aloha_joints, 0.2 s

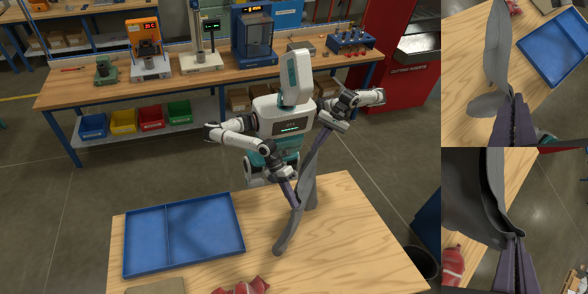R joints 130 45 -109 87 -76 61 108, 628 -203 436, 63 27 -73, 66 31 69, 3. L joints 132 27 -86 88 131 -82 40, 406 -9 493, 13 -48 -87, -53 -77 34, 4. Torso joints 402. Base. Camera 1160 -601 1386, -70 14 -70, 24 97 -4
[2.296, 0.479, -1.507, 1.543, 2.283, -1.431, 0.690, 0.03, 2.276, 0.787, -1.897, 1.521, -1.330, 1.062, 1.885, 0.03, 0.402, 0.000, 0.000, 0.000]

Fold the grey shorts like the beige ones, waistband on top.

[2.251, 0.536, -1.506, 1.548, 2.268, -1.442, 0.634, 0.04, 2.246, 0.793, -1.910, 1.584, -1.367, 0.999, 1.983, 0.04, 0.402, 0.000, 0.000, 0.000]
